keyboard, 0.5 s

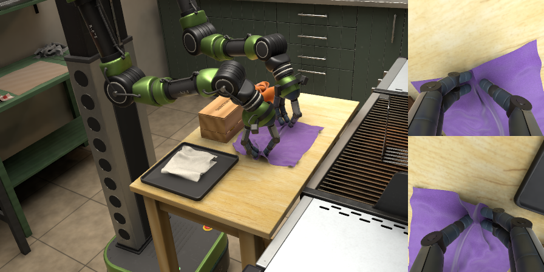R 87 670 1024, 1 100 0, -99 1 16, 12, tips 0 -14 146, 12 16 146, -12 15 147. L 188 670 1178, 0 100 -1, 51 -1 -86, 12, tips 0 14 145, 12 -15 146, -12 -14 146. Base. Camera 687, -6 51 86, 99 11 0

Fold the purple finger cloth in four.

R> x11 thumb 0 7 0 index 0 -5 0 middle 0 -7 0 L> x11 thumb 0 -7 0 index 0 6 0 middle 0 7 0
